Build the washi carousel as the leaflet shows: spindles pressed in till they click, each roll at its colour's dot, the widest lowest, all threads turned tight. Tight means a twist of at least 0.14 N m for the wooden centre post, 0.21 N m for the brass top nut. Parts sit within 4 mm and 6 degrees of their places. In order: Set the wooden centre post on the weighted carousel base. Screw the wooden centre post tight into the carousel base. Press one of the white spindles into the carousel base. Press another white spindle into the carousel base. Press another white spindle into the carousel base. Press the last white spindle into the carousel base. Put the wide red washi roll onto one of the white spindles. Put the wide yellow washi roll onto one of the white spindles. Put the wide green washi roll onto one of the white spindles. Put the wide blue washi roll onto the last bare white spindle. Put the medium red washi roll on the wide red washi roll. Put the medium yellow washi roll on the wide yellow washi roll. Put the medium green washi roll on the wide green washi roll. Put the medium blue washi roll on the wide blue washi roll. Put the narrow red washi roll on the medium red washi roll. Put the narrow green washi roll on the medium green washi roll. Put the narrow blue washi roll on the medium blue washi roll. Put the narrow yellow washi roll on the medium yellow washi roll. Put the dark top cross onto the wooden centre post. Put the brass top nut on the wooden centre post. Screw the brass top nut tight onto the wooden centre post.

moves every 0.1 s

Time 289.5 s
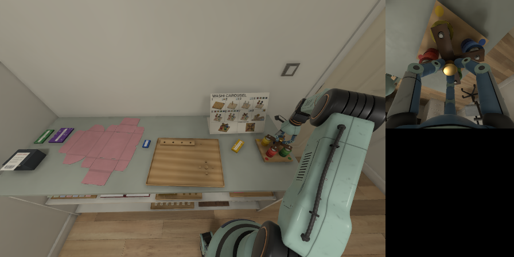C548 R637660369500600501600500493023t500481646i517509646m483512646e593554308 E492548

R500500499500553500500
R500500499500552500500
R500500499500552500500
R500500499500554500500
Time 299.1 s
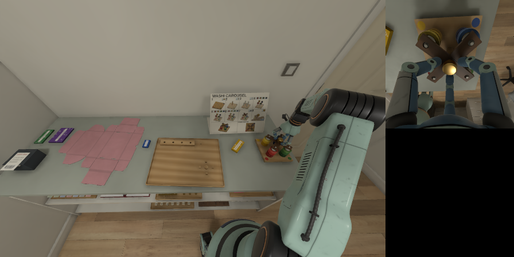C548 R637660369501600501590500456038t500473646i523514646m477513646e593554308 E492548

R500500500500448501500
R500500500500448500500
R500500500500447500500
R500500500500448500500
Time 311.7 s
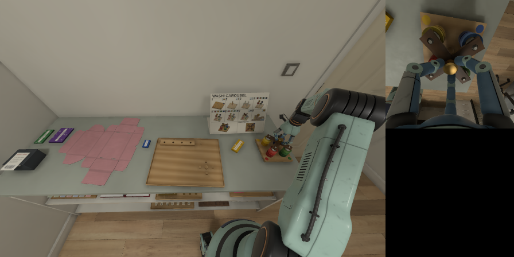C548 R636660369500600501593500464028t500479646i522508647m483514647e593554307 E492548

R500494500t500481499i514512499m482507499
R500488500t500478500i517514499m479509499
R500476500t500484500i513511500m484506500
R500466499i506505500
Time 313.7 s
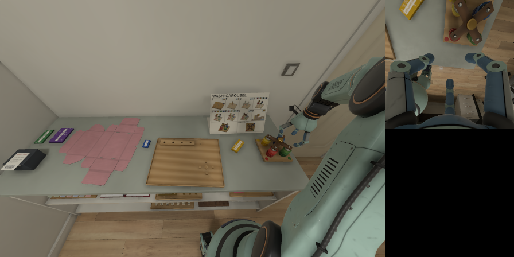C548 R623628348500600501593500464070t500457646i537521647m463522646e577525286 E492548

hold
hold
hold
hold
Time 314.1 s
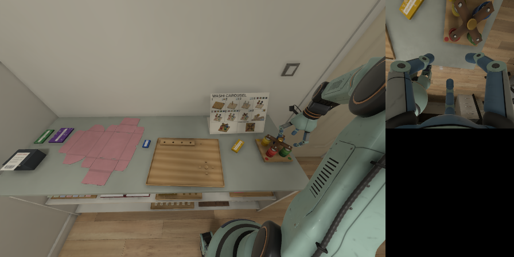C548 R623628348500600501593500464070t500457646i537521647m463522646e577525286 E492548

done
